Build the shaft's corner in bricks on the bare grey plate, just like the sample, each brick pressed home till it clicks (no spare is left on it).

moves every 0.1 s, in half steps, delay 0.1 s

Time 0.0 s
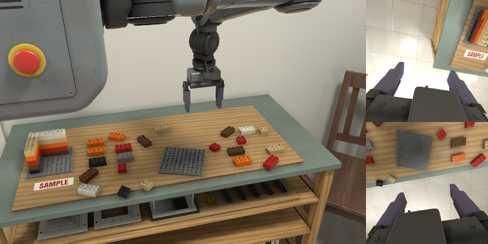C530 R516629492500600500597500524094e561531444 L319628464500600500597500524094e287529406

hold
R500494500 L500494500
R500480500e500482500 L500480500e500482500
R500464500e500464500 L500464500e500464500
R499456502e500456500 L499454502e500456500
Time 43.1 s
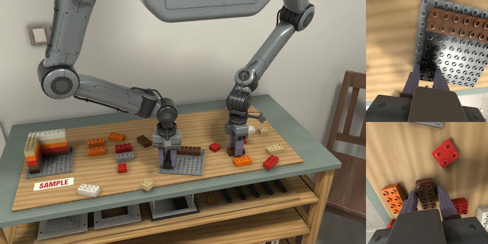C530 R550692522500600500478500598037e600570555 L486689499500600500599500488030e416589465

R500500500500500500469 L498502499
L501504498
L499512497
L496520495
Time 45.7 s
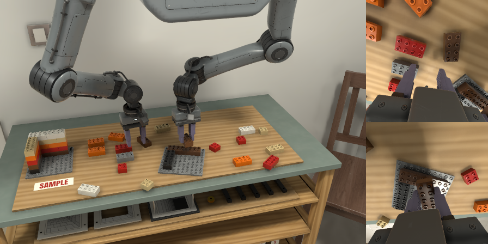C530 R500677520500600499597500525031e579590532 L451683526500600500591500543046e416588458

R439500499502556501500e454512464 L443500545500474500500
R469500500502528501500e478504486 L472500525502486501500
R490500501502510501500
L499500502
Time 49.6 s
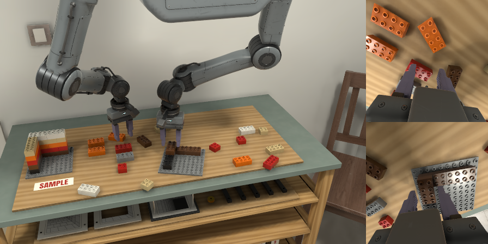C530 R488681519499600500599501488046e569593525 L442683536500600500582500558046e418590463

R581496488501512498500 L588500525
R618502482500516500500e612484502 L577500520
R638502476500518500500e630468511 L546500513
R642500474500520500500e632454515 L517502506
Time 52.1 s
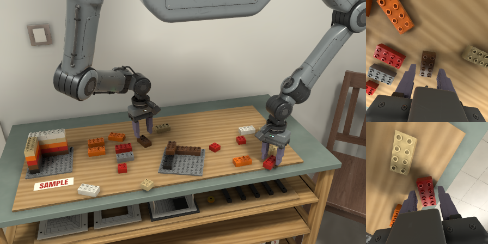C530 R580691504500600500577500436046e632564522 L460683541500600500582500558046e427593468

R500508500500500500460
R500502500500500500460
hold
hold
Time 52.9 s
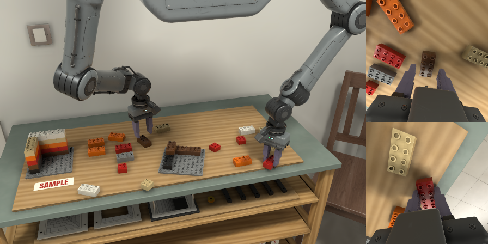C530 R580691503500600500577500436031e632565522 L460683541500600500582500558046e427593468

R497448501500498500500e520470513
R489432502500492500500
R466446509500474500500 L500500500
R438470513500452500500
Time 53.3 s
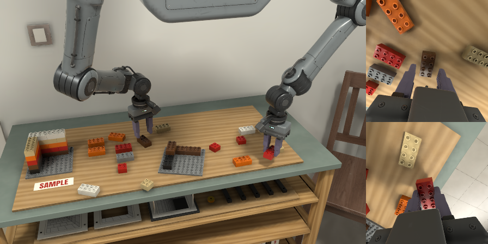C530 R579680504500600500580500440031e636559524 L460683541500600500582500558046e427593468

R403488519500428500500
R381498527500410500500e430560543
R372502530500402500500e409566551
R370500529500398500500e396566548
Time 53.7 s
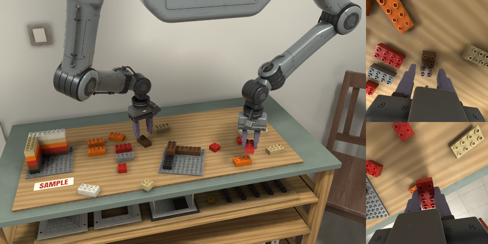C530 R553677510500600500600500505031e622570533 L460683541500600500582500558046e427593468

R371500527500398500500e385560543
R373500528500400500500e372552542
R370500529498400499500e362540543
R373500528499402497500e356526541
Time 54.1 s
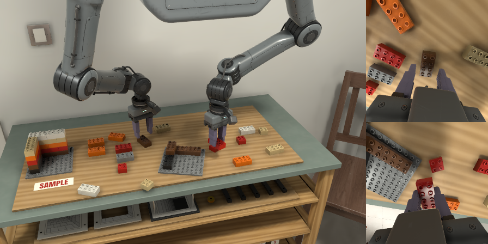C530 R524677516499600500567501575031e594581543 L460683541500600500582500558046e427593468

R387498525501410498500e366510536
R407498519500424500500e387498528
R440500512500452500500e427494518
R470502507500476500500
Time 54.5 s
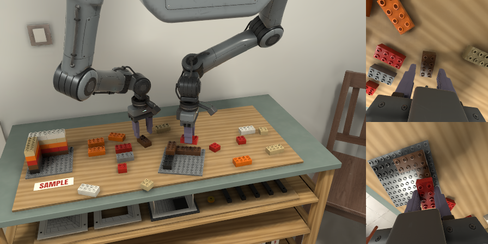C530 R503677521500600500516500599031e570582550 L460683541500600500582500558046e427593468

R489502502
R497500501500498500500
hold
hold
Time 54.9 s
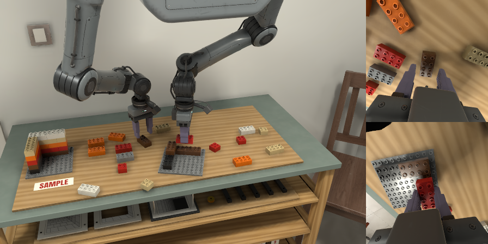C530 R501677521500600500512500599031e568582550 L460683541500600500582500558046e427593468

R501518498 L499514502500496500500
R498534499 L499526502500492500500
R494532498 L500530500
R493522500 L500530500
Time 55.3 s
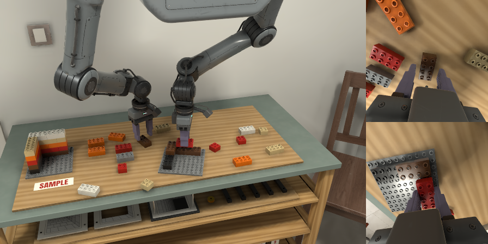C530 R501682521500600500512500599031e567582549 L460687541500600500580500560046e427593469

R496512500 L500524500
R501506498 L502516501500500500460
R502502501 L500508500500500500460
R502502504 L500502500500500500460
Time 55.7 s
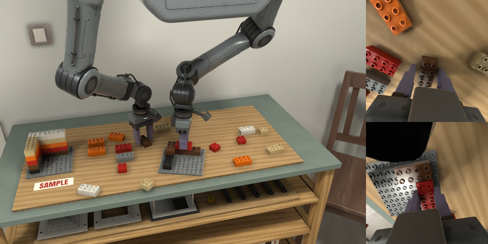C530 R500684521500600500512500599031e566583548 L460692541500600500580500560046e427593472

R502502501
R501502498 L500500500
R501502498 L500500500500500500467
R502504501
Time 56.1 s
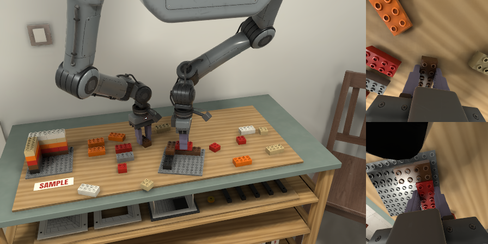C530 R501685521500600500512500599031e566583548 L460692541500600500580500560031e427593472

R505514503
R511526502
R511526502
hold
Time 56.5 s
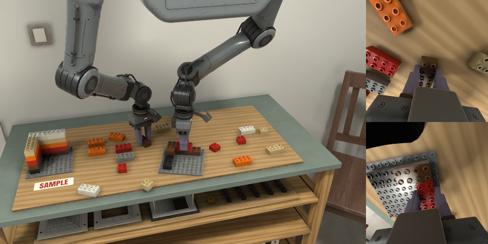C530 R501686521499600500512500599031e566583548 L460692541500600500580500560030e427593472

hold
hold
hold
L502500497
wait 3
R506510502501502498516
R502502501
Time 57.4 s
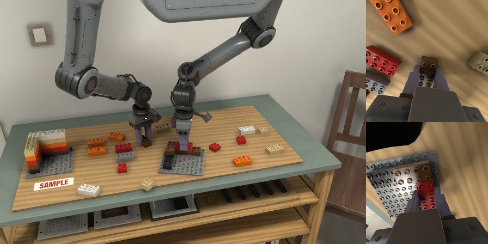C530 R501686521499600500512500599031e566583548 L460692541500600500580500560030e427593472

R500500500
hold
R500500500
R500496500 L500498500
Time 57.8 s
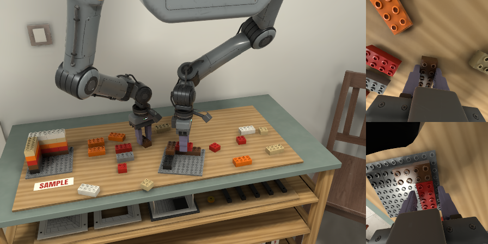C530 R501686521500600500513500599047e566583548 L460692540500600500580500560030e427593472

R500484500 L502484501
R502470501500498500500e505492510 L500468500e496498491
R512460503498490499500e512486519 L503444495498502499500e501500479
R525460509500478500500 L510430488500508500500
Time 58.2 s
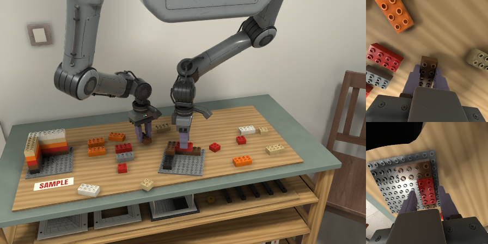C530 R501681521500600500511500599047e567582549 L460687540500600500580500560030e426593470

R561476515500448500500 L530450457500524500500
R596496521500420500500 L551478423499544502500
R610514525500410500500 L573494397500560500500
R603524525500414500500e544446547 L581498383498566499500
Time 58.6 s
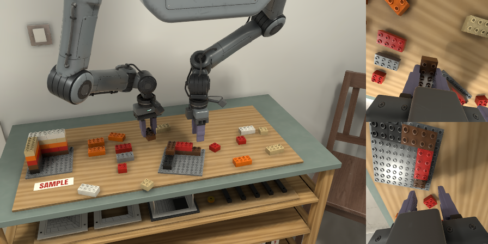C530 R520678526500600500458500591047e579572561 L471677525500600501594500533030e422591460

R571530519500440500500 L578500384498566499500
R537528512500468500500 L569502399500558500500
R514518504500486500500 L544502431498538499500
L524502463498520499500e492498516
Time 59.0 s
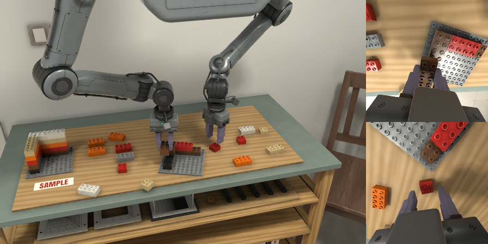C530 R531683529499600500432500574047e583567564 L484677505499600500600501494030e415588462

L509502486e495500511
L502500497500502500500
L501500498
hold
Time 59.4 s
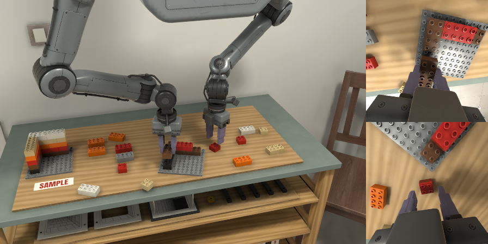C530 R531683529499600500432500573047e583567564 L486677502500600500599500488030e414588464

hold
hold
R499502497 L499500502
hold
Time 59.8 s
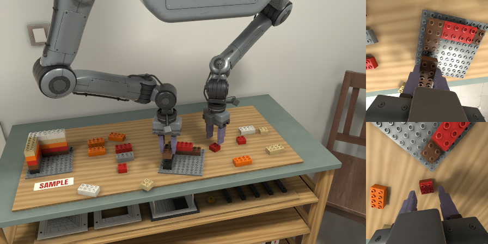C530 R531683529499600500432500573047e583567564 L486677502500600500599500488030e414588464

hold
hold
R500512500 L499502502
R500526500 L500508504
R500530500 L500520504
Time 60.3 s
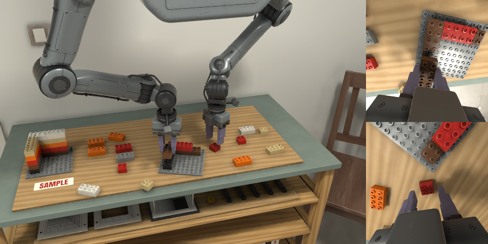C530 R530685528499600500432499573047e582569563 L486678502500600500599500488030e414588465

R500530500 L500530504
R501524498 L500530507
R498516499500500500460 L502522508
R500508500500500500460 L500512504
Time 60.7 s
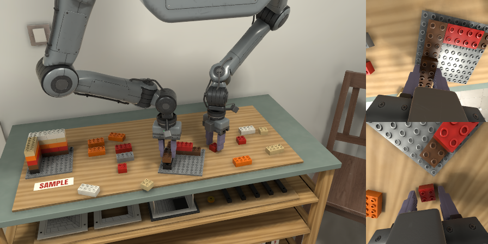C530 R530691528500600500432500573047e580571561 L486684504500600500599500488030e416589468

R500502500500500500460 L498506499
L499504497
R500500500500500500460 L504502498
L501502498
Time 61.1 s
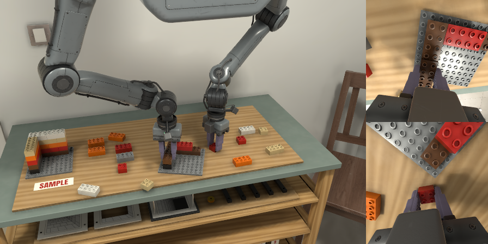C530 R530692528500600500432500573031e580571561 L486685504500600500599500488030e416589468

L496502500
L496502500
L500504500
L498516496
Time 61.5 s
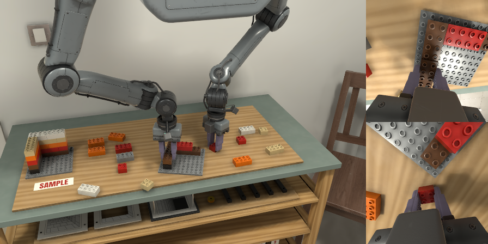C530 R530692528500600500432500573031e580571561 L486685504500600500599500488030e416589468

L493526496
L493526496
hold
hold
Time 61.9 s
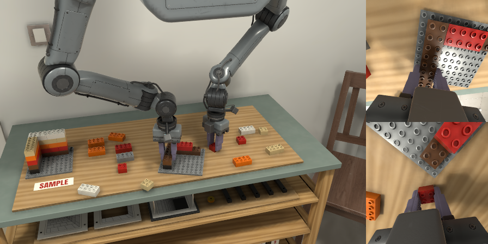C530 R530692528500600500432500573031e580571561 L486686504500600500599500488031e416589468

hold
L495510497499500502515
L498502499
L500500500
R500498500
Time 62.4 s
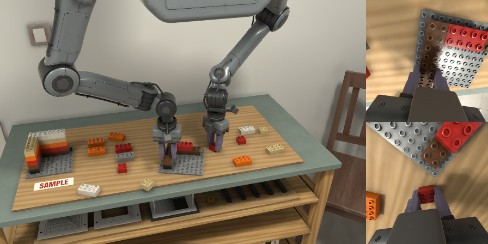C530 R530692528500600500432500573031e580572561 L486686504500600500599500488030e416589468

R500490500 L500498500
R500478500 L500496500
R500454500500502500500e510480518 L500484500
R496436500500506500500e513474520 L500472500
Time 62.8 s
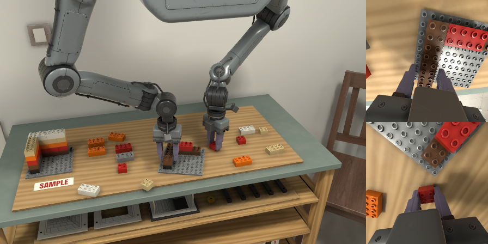C530 R531688528500600500432500574031e582569563 L486685504500600500599500488046e416589467

R484444495498520499500 L497474501500502500500
R471466486498540499500 L495484504500506500500
R456484477501564498500 L477492518500520500500
R442496472501582498500e480548457 L452498538500540500500e475490532
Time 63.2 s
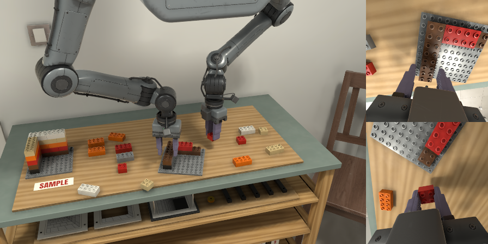C530 R527678527500600500445500584031e583568563 L485681504500600500599500486046e415588466

R441500474500580500500e477546454 L420500563500566500500e457478556
R449500480500570500500e482538458 L398500582500588500500e447466573
R468502487500546500500 L390500591500598500500e444454581
R484502492500524500500 L387502592500600500500
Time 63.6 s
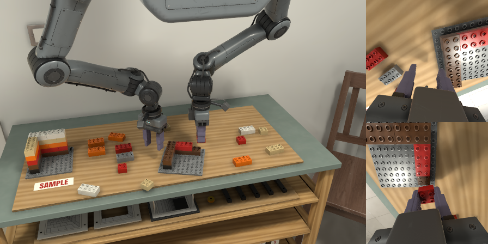C530 R515677521500600500501500600031e579578554 L469680517500600500581500441046e406583477

L386500594500598500500
L388500590499598502500
L397500584499590502500
L412504572500578500500
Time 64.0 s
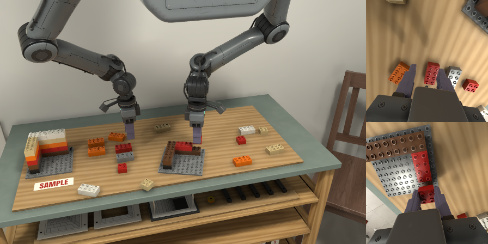C530 R513677520500600500512500599031e578580551 L444681538500600500518500402046e396572493

L442512546500554500500
L472518522500528500500
L493514507500510500500
hold
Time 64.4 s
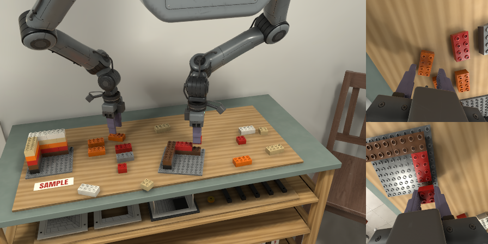C530 R513677520500600500511500599031e578580552 L430683549500600500476500403046e395567501

hold
hold
L500500500
hold
R498510499 L500506500500498500500
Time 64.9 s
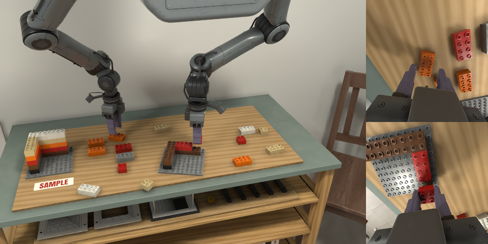C530 R513677520500600500511500599031e578580552 L430683549500600500475500403046e395567501

R497526498500502500500 L503520502500494500500
R494532498 L504528500500494500500
R493526500 L504530500
R493518500 L500528500
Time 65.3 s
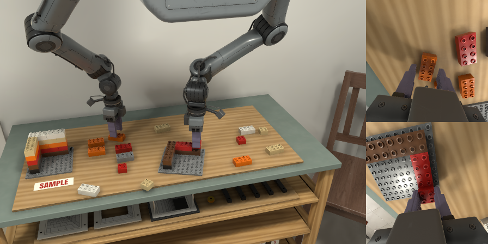C530 R512683520501600500512500599031e577581550 L431688549500600500478500402046e397569502

R499510497 L502520501
R501504498 L500512500500500500460
R502502504 L498506499500500500460
L501502498500500500460
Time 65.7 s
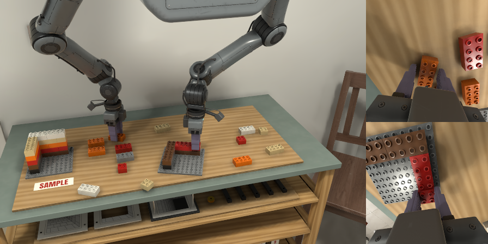C530 R512684520500600500512500599031e576581550 L431692549500600500478500402046e400571503

R501502498
L502498501500500500468
R500502500
R502506504
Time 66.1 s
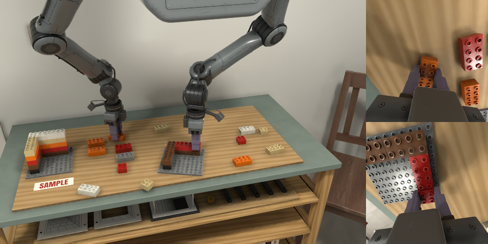C530 R512685520500600500512500599031e576581550 L431692549500600500478500402030e401571503

R505516503
R508520503502500501500
hold
hold
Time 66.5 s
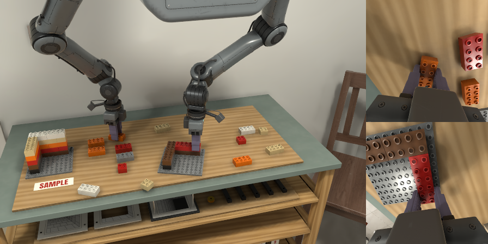C530 R512686520499600500512501599031e576581550 L431692549500600500478500402030e401571503

L500500500
L500500500
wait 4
L501500498
hold
hold
hold
R503508502501500498516 L503488499
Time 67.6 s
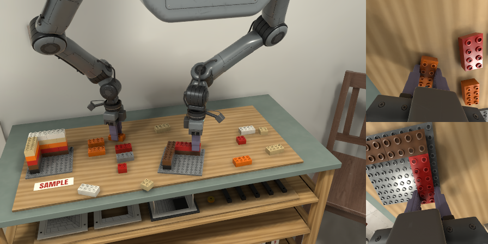C530 R512686520499600500512500599031e576581550 L431692549500600500478500402030e401571503

R502502501 L503472499
L506444499
R500500500 L514422492500498500500
L543426480e474478493
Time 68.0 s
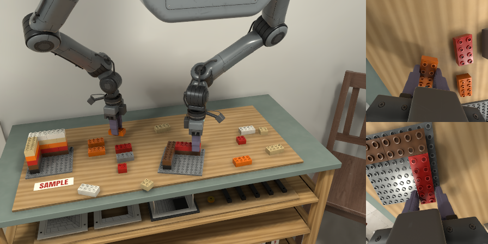C530 R512686520500600500512500599047e576582549 L433680549500600500479500402030e394567500

R499496502 L576444466498496499500
R502484501 L604470455498496499500
R503472499 L620492448500496500500
R512470496500496500500e512492510 L627502445500494500500
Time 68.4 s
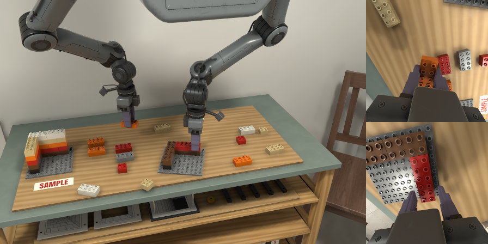C530 R512683520500600500512500599047e577581550 L450672541500600500481500402030e395568500

R527474491498492499500e520488513 L628502444500494500500
R562484480500484500500e545482514 L626500447500494500500
R601496464500474500500e568472517 L620500448500494500500
R627502457500468500500e578462519 L604502455
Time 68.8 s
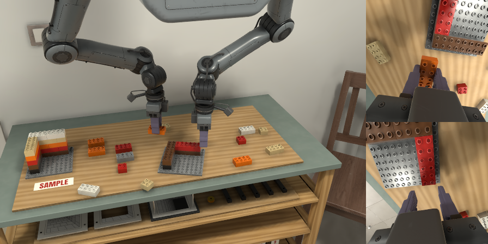C530 R525678515500600500499500600047e587577553 L481672527500600500486500401030e413581501

R630502455500466500500e573456520 L575500467500498500500
R616506460500468500500e567462510 L540500482498498499500
R594512467500474500500e564476489 L516502494
R555520480500484500500e548494476
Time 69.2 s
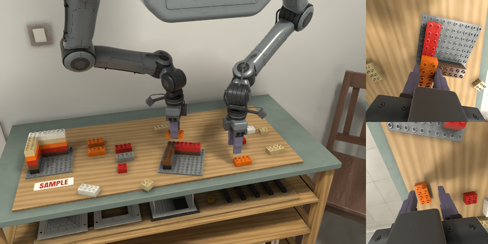C530 R551680507500600500476500597047e602569555 L492672523500600500487500401030e421584501

R523524491e525508476 L501500498
R503518499500498500500e510508485
R500506500
hold
